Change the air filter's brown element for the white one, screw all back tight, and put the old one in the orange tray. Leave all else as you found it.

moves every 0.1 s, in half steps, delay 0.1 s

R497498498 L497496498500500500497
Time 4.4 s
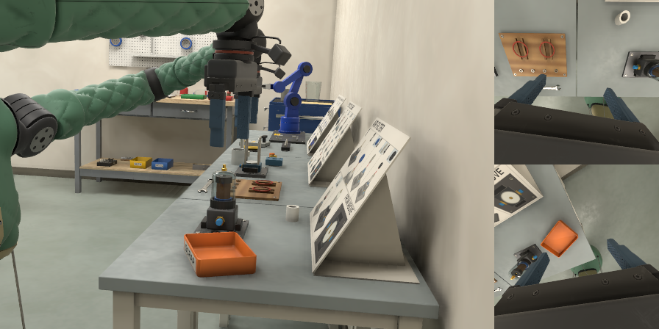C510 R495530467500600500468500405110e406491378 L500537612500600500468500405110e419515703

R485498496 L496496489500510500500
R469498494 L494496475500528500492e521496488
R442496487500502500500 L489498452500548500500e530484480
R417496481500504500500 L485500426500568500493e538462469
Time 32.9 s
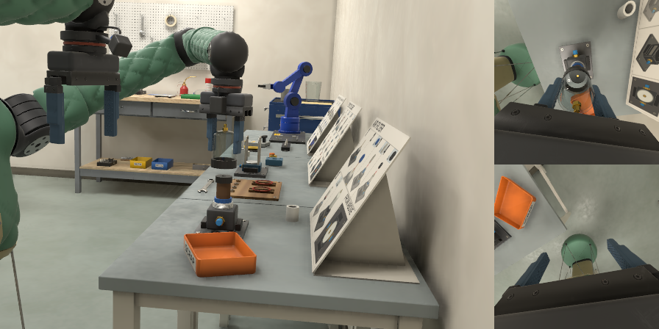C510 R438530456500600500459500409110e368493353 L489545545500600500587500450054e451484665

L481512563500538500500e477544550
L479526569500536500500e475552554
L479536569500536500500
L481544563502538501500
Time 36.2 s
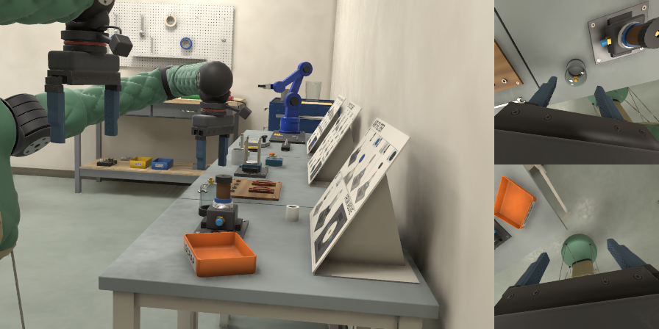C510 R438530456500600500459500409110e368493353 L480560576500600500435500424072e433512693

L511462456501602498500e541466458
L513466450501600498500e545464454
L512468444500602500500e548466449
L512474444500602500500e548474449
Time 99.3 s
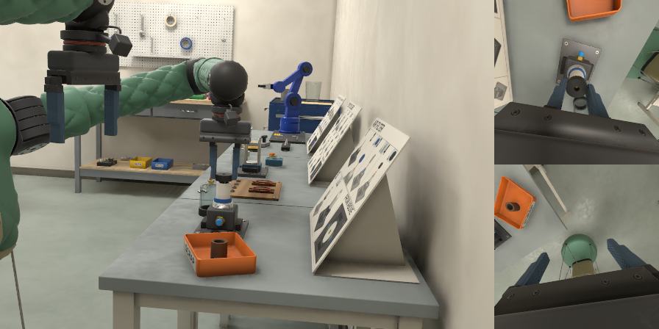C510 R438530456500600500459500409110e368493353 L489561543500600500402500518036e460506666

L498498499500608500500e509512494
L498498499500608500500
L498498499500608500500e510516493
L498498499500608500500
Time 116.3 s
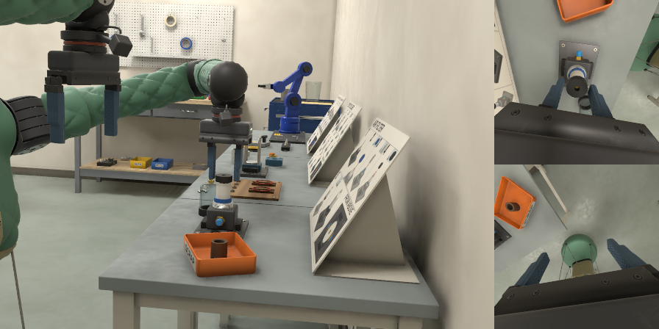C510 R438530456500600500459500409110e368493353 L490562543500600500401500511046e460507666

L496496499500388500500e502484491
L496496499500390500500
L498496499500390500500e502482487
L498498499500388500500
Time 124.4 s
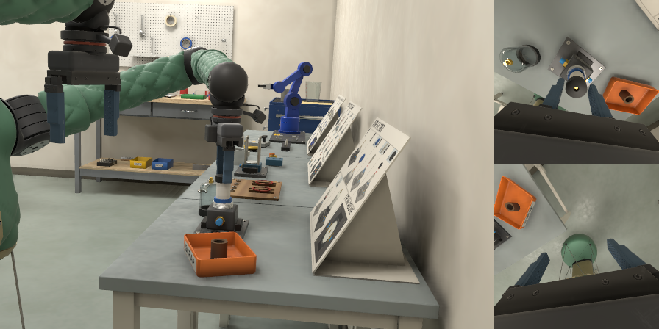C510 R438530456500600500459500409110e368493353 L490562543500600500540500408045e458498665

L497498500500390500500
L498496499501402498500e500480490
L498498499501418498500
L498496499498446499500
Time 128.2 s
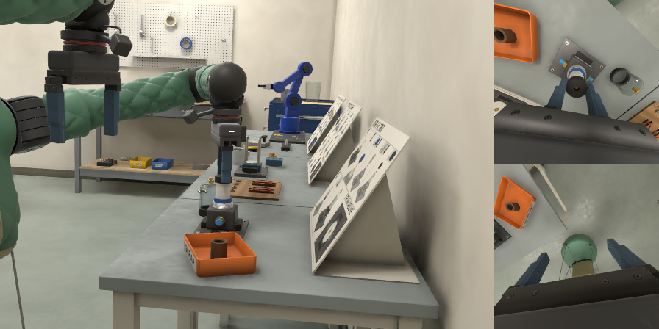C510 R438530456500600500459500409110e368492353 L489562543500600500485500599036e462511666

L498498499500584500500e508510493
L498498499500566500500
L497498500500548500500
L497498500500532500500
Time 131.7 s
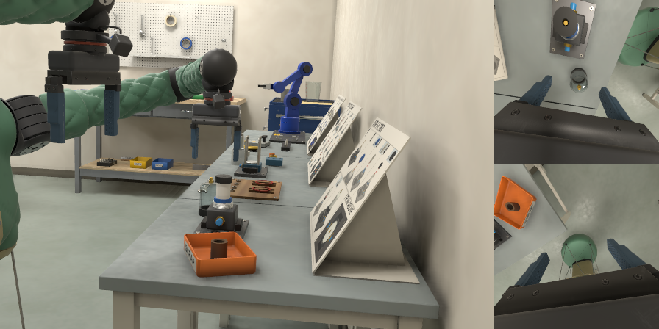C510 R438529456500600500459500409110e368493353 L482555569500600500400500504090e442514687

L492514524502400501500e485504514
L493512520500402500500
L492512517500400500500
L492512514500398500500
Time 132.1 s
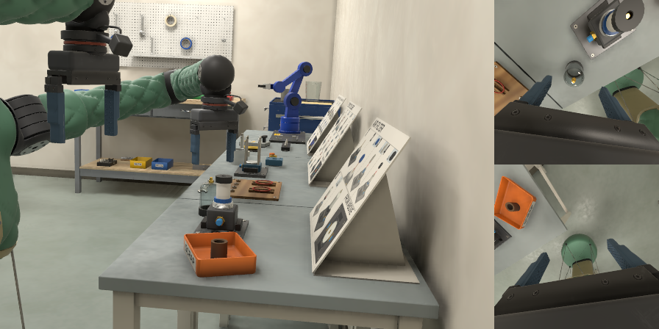C510 R438530456500600500459500409110e368493353 L481558574500600500425500434090e437516692

L494512508501400498500e498504503
L496510505501408498500e500498500
L496506502500420500500e501496498
L497504500500434500500
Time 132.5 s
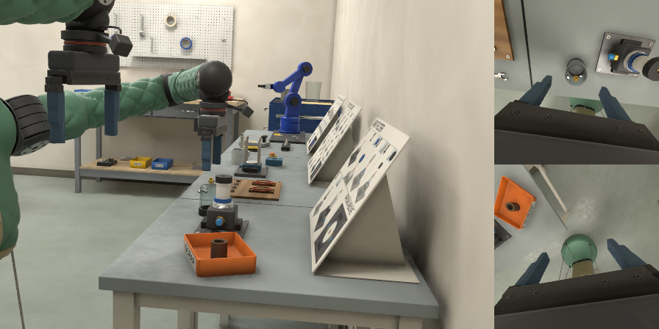C510 R438530456500600500459500409110e368493353 L480561577500600500489500401090e435518694

L497502500500456500500
L497500500500476500500
hold
hold
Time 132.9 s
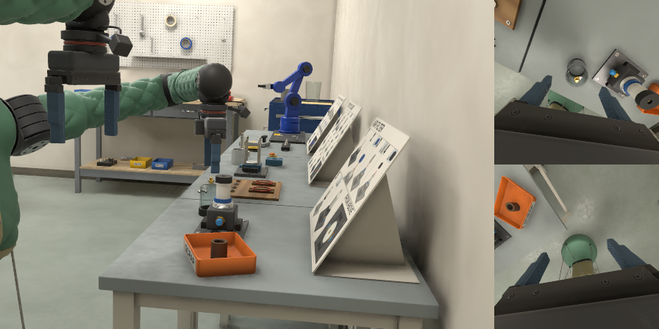C510 R438530456500600500459500409110e368493353 L480563577500600500525500403090e434518694

L498510499500502500497
L498524499
L498540499500500500494
L498550499500500500489
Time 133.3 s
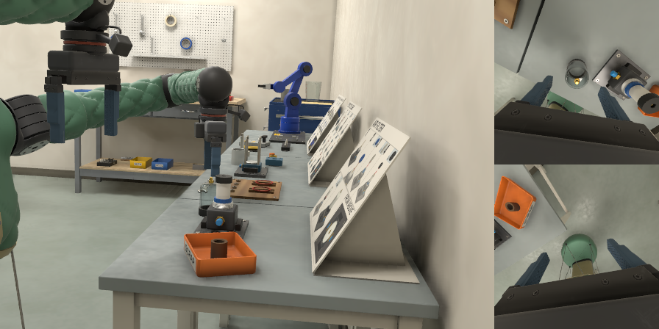C510 R438530456500600500459500409110e368493353 L480565577500600500525500403087e434519694

L497552498e507508498
L497548498498500499497e506506495
L496542499
L497534500
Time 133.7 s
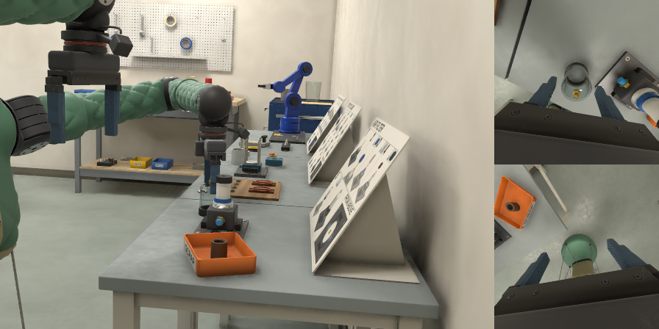C510 R439530456500600500459500409110e368493353 L480577577500600500525500403073e435522695

L498522499
L498510499
L498504499
hold
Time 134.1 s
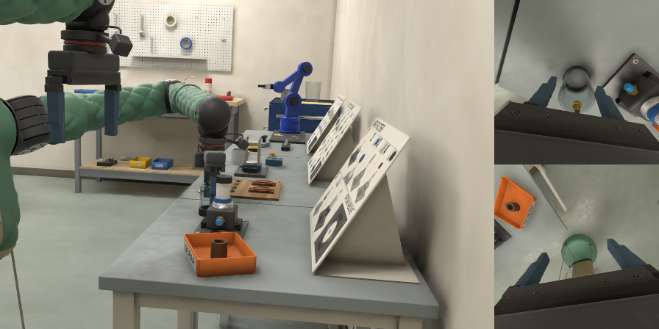C510 R439530456500600500459500409110e368493353 L480583577500600500525500403073e435524695

hold
L497496498501500498460
L497496498501500498460
L498496499500500500460
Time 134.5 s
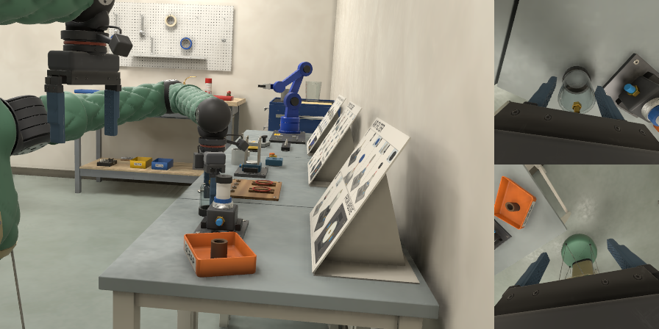C510 R438530456500600500459500409110e368493353 L480583577500600500525500403073e435524695

L497496500500500500460
L497496500500500500490
L498496499500500500490
L498496499500500500490
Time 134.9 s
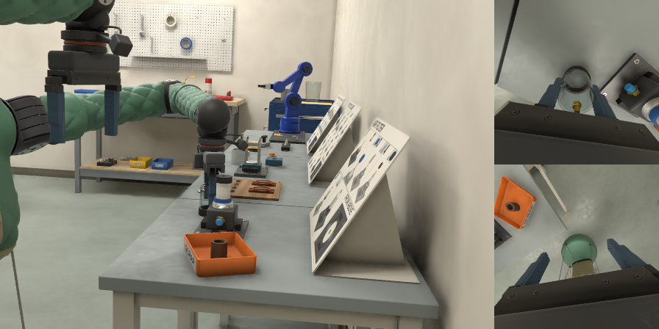C510 R438530456500600500459500409110e368493353 L480583577500600500525500403054e435524695

hold
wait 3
L498482499
L498462499
L499438494500494500500
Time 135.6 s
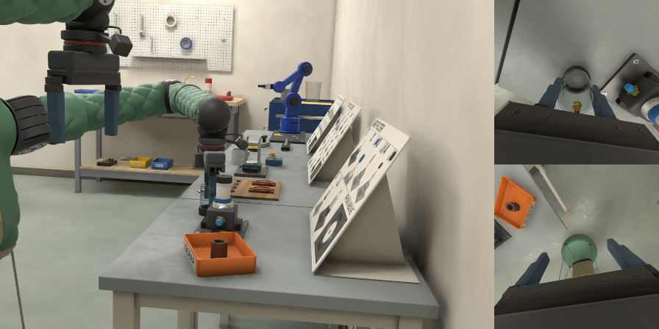C510 R439530456500600500459500409110e368493353 L480582577500600500525500403054e435524695

L500418490500486500500e513466482
L504408475502476501500
L508406459502468501500
L514412441500464500500
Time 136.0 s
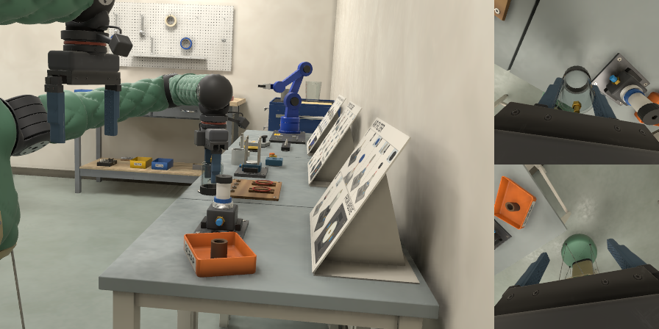C510 R438529456500600500459500409110e368493353 L481567575500600500535500406054e436518692

L516424432500462500500e551434438
L517436423500462500500
L519446422500464497500
L518464426500464497500
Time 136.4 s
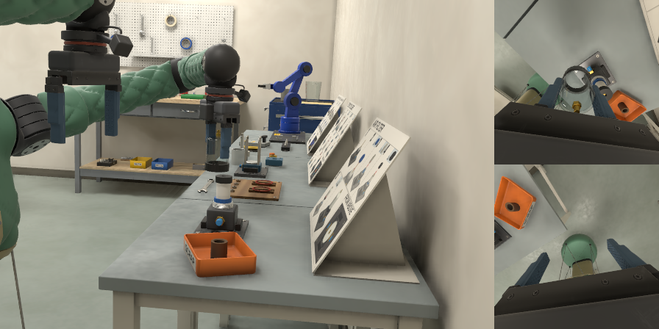C510 R439530456500600500459500409110e368493353 L485550561499600500560501420054e446504680

L516478435500464500500
L512494447500464500500e533466445
L507506460498466499500
L502510477498472499500
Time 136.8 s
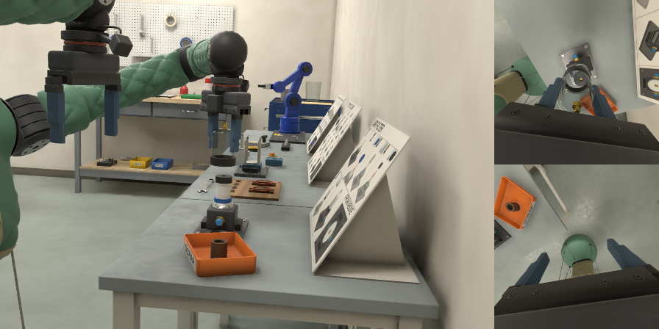C510 R439530456500600500459500409110e368493353 L489546546500600501579501439054e454495667

L500510493500482500500
L498506499500490500500
hold
hold
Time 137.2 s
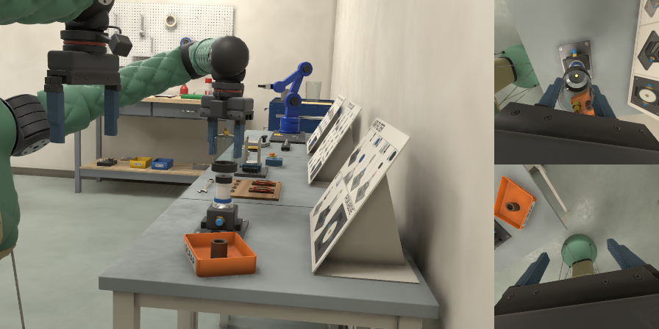C510 R438530456500600500459500409110e368493353 L489548543500600500588500452054e456494665

hold
L498510499
L498528499
L497544500
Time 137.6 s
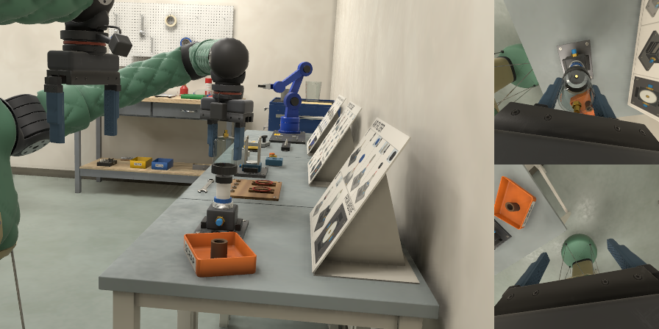C510 R438530456500600500459500409110e368493353 L490550543500600500588500452054e456494665

L497554500e512518494
L497554500
L497548500
L498532499
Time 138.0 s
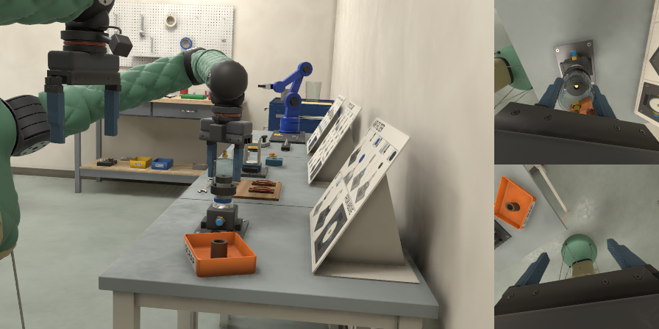C510 R438530456500600500459500409110e368493353 L489562543500600500588500452054e458498665

L498520499
L497514500
L497508500
L498502499
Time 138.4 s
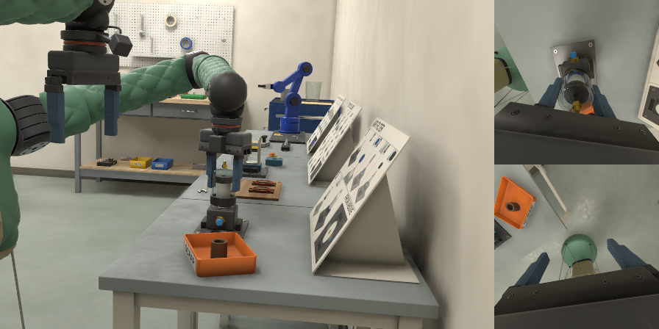C510 R438530456500600500459500409110e368493353 L489567543500600500588500452054e459501665

hold
hold
L498500499500518500500
L498500499500536500500e508504493
L498500499500556500500
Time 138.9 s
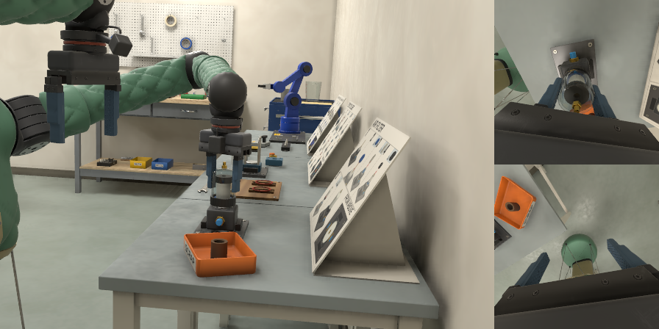C510 R438530456500600500459500409110e368493353 L489567543500600500585500448054e459501665

L498500499500574500500
L498500499500592500500e510514493
L498500499500604500500
L498500499500608500500e510516493
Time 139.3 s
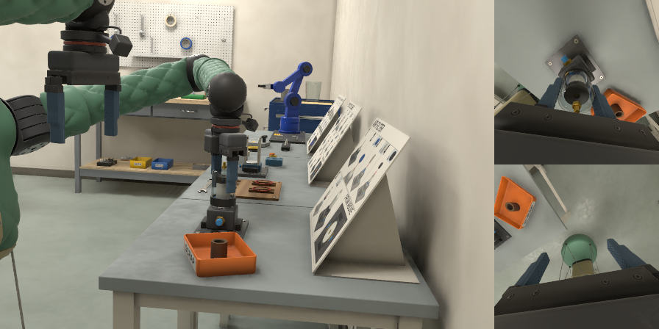C510 R438530456500600500459500409110e368493353 L489567543500600500547500412053e460503665

L498500499500610500500
L498500499500612500500e510518497
L498500499500610500500
L498500499500614500500e510514493
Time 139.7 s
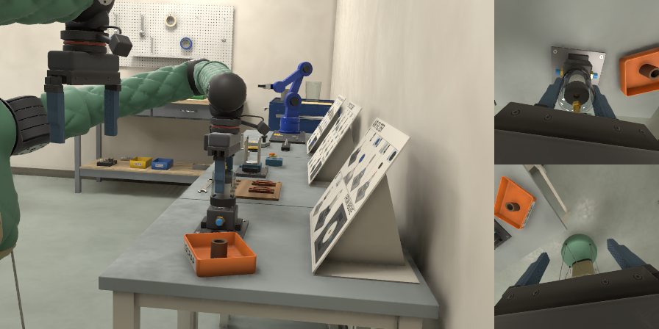C510 R438530456500600500459500409110e368493353 L489568543500600500468500405053e460506666

L498500499500612500500
L498500499500610500500e509516494
L498500499500612500500
L498498499500610500500e509512492
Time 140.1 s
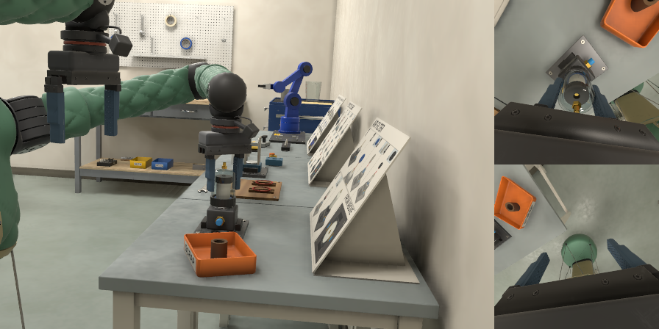C510 R438530456500600500459500409110e368493353 L489568543500600500408500460053e461509666

L498498499500610500500
L498498499500612500500
L498498499500610500500e509516494
L498498499500610500500
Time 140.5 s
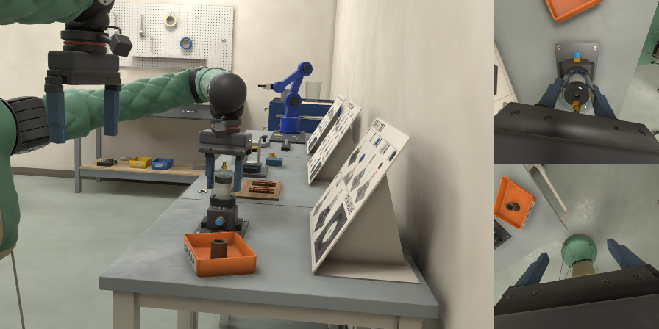C510 R438530456500600500459500409110e368493353 L489568543500600500409500541053e462513666

L498498499500610500500e509510492
L498498499500610500500
L498498499500610500500e509512492
L498498499500612500500
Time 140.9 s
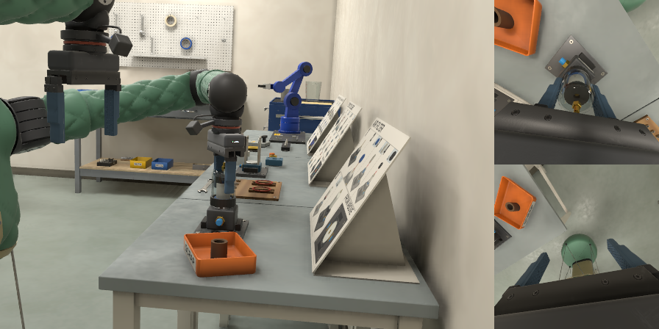C510 R438529456500600500459500409110e368492353 L490568543500600500468500595053e462515666

L498496499500604500500e509512492
L498496499500580500500
L498496499500554500500
L497496500500528500500
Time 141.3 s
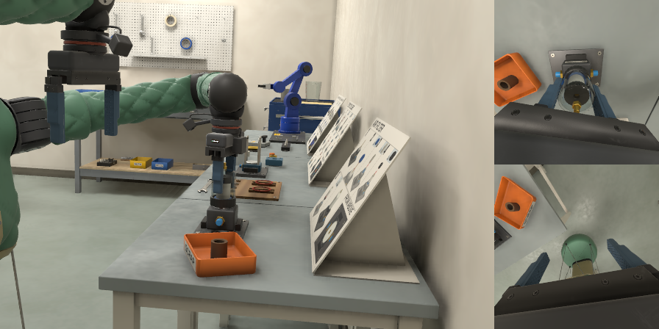C510 R438529456500600500459500409110e368493353 L490568543500600500542500591054e463517666

hold
hold
L498498499500500500510
L498498499500500500509
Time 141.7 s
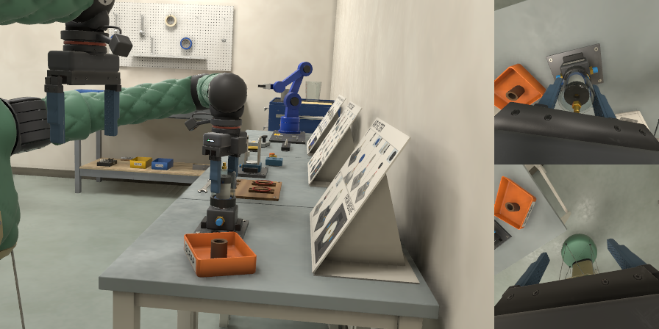C510 R438530456500600500459500409110e368493353 L490568543500600500553500585054e463518666

hold
hold
L497496500500494500500
L497496500500466500500e503494492
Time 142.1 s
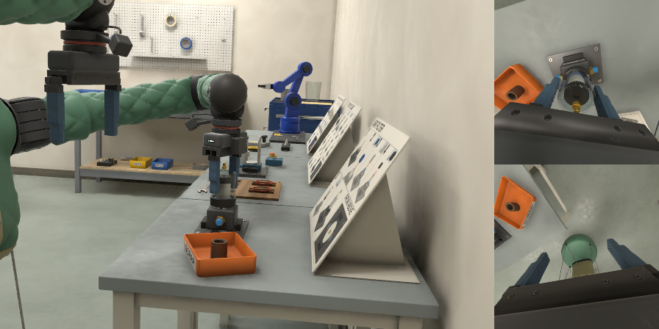C510 R438530456500600500459500409110e368493353 L490568543500600500553500585063e463518666

L497496500501434498500
L497496498501410498500
L497496498500398500500e504488491
L498496499500392500500
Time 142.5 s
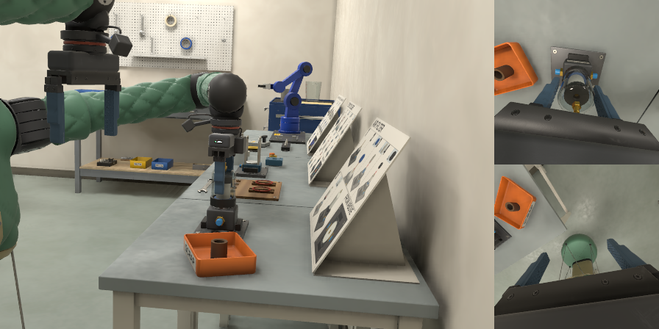C510 R438530456500600500459500409110e368493353 L489568543500600500512500599063e463516666

L497496500500390500500e502490494
L497498500500390500500
L498496499500390500500e503490492
L498498499500392500500
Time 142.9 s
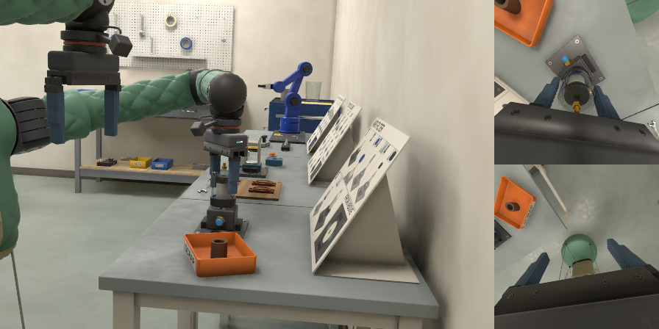C510 R438530456500600500459500409110e368493353 L489568543500600500434500575063e462514666

L497496500500392500500e502488494
L497496500500390500500
L498496499501390498500e503488492
L498498499500388500500
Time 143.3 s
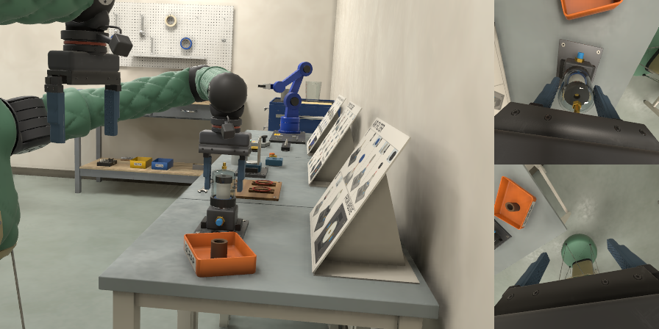C510 R438529456500600500459500409110e368492353 L489568543500600500400500503063e461511666

L498496499500390500500e503488492
L497496500500390500500
L497498500500392500500e502486491
L497500500500392500500
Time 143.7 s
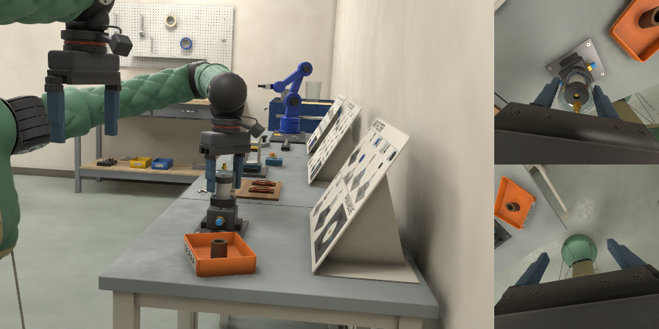C510 R438529456500600500459500409110e368492353 L490567543500600500431500427063e461508666

L498494499500392500500e503486490
L497496498500390500500
L498496499500390500500e503486490
L497498500500388500500
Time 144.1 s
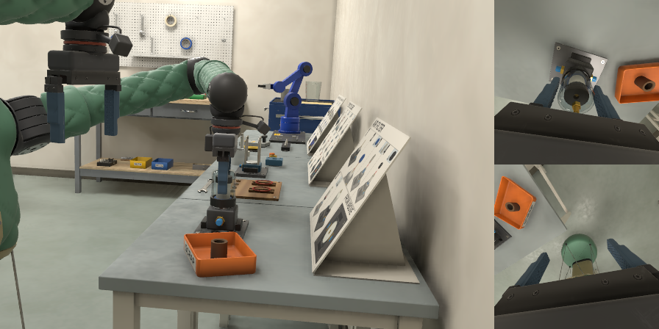C510 R438529456500600500459500409110e368493353 L490568543500600500506500400063e460505666

L497496500500392500500e502486491
L498496499500406500500
L498498499501422498500
L497498500501452498500
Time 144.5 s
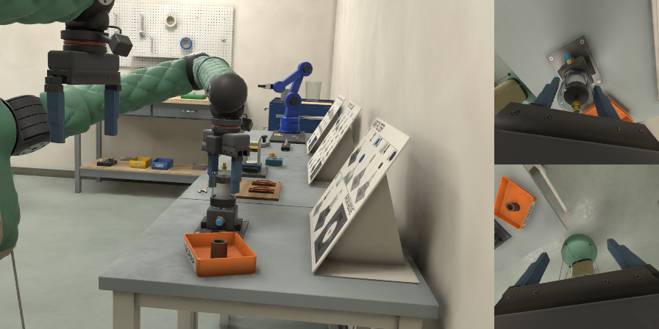C510 R438529456500600500459500409110e368493353 L490568543500600500576500435063e459502665

hold
hold
L498496499500500500460
L498498499500500500460
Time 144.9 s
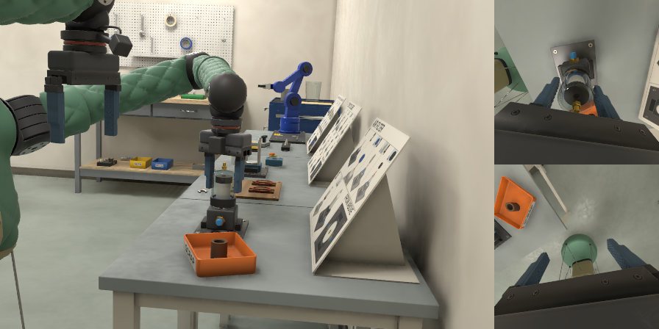C510 R438530456500600500459500409110e368493353 L489568543500600500588500452063e459501665

L498498499500500500460e505496494
L497496500500500500460
L498496499498500499490
L498496499498500499490
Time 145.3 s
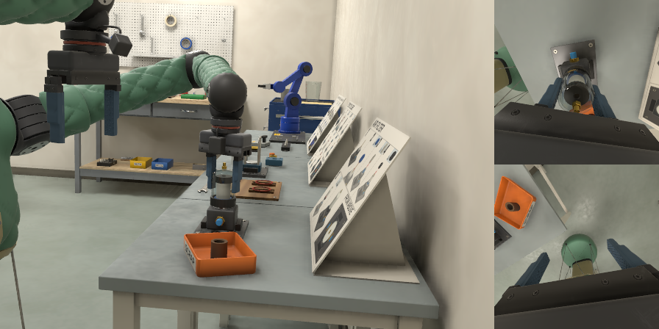C510 R438530456500600500459500409110e368493353 L489568543500600500588500452053e459500665

L498496499500506500490
L498496499500534500500
L498496499500566500500e509512494
L498498499500590500500
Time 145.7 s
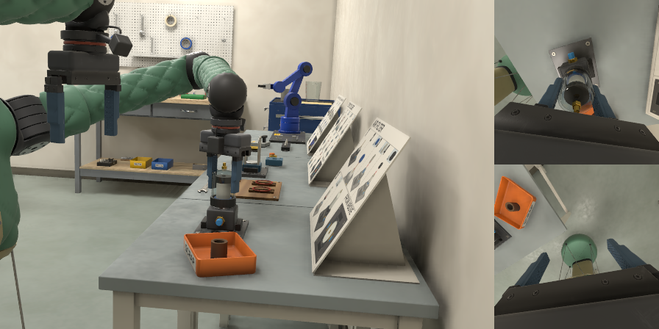C510 R438530456500600500459500409110e368493353 L489568543500600500578500438053e459501665

L498498499500602500500e510516497
L498498499500608500500
L498498499500610500500e510518497
L498498499500610500500
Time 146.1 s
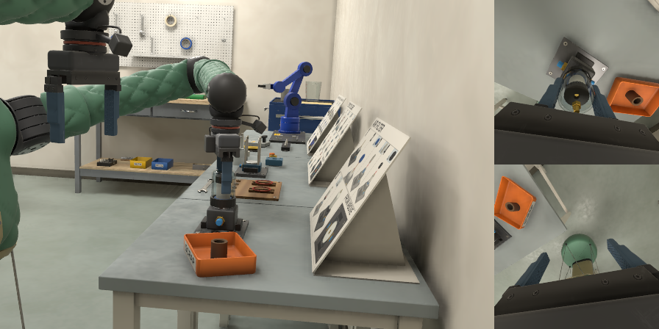C510 R438530456500600500459500409110e368493353 L489568543500600500512500401053e460504665

L498498499500610500500e509514494
L498498499500610500500
L498498499500610500500e509514494
L498498499500610500500
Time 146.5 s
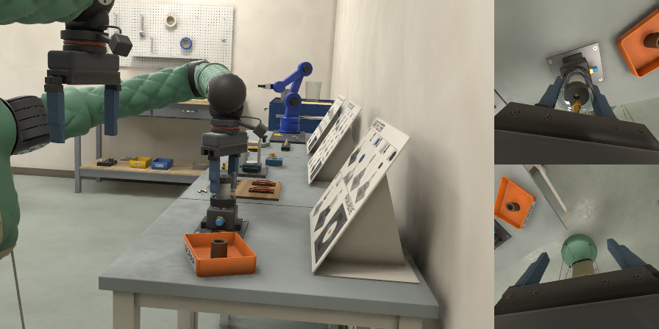C510 R438530456500600500459500409110e368493353 L489568543500600500435500424053e461508666

L498498499500610500500e510514490
L498498499502610501500
L498498499502612501500e510514493
L498498499502610501500
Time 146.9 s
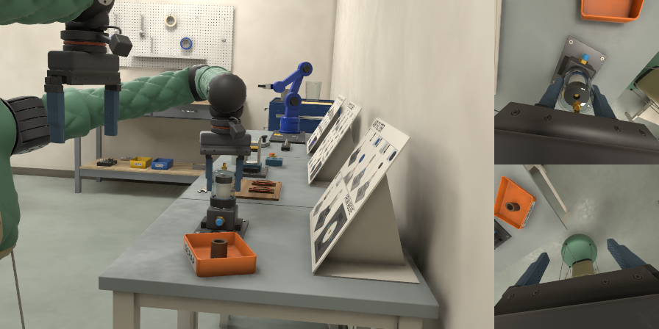C510 R438530456500600500459500409110e368493353 L489568543500600500400500498053e461510666

L498498499502610501500e510512493
L498498499500612500500
L498498499500610500500e509512492
L498498499500608500500
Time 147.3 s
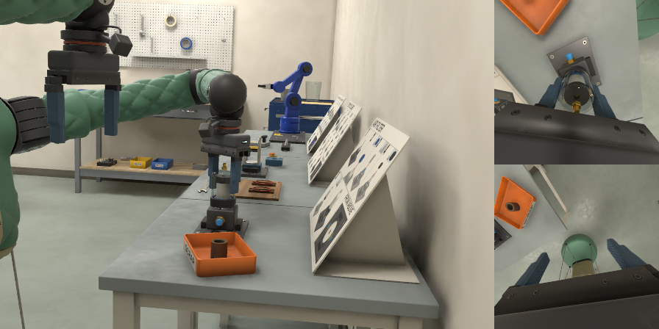C510 R438530456500600500459500409110e368492353 L490568543500600500431500572053e462513667

L498498499501612498500e509512492
L498498499501610498500
L498498499501606498500e509510492
L498498499501598498500
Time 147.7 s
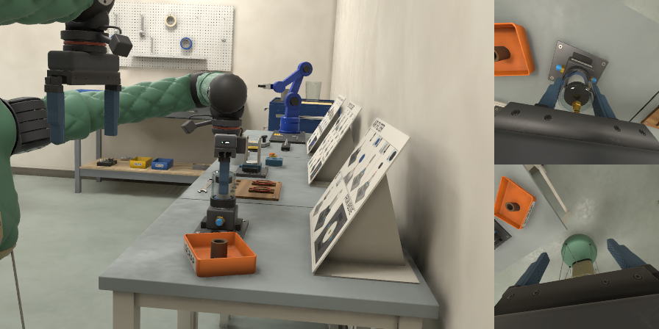C510 R438530456500600500459500409110e368493353 L490568543500600500507500600053e463516666

L498496499501580498500
L498496499501548498500
hold
hold
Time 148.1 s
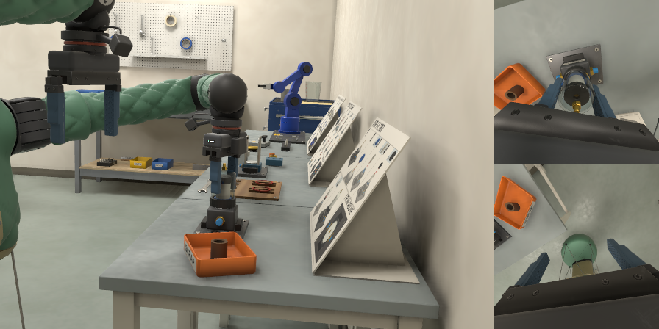C510 R439530456500600500459500409110e368493353 L489568543500600500552500585053e463518666

hold
L498496499501500498510
hold
hold
hold
